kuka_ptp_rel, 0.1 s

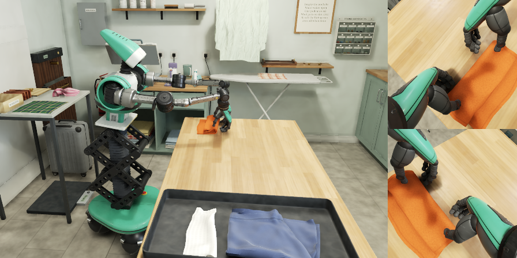R joints 88 4 -50 29 63 -91 3, 636 -81 182, -55 4 -84, 79 36 -50, 40, tips 15 20 124, 21 74 125, 4 74 125, -13 75 122, -27 77 109. L joints 92 9 -72 34 84 -86 8, 629 75 180, -55 -4 -83, -79 35 50, 40, tips 15 -19 124, 21 -74 125, 4 -74 125, -12 -75 122, -28 -76 109. Torso joints 219. Base. Camera 717 -1901 879, -12 92 -37, 99 12 0

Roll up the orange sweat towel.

R: PTP_REL {A1 -0.22, A2 0.09, A3 -0.01, A4 0.26, A5 -0.05, A6 0.07, A7 0.09}
R: GRIP(29.2)
L: PTP_REL {A1 -0.06, A2 -0.39, A3 0.02, A4 -0.99, A5 -0.05, A6 0.22, A7 -0.62}
L: GRIP(30.4)
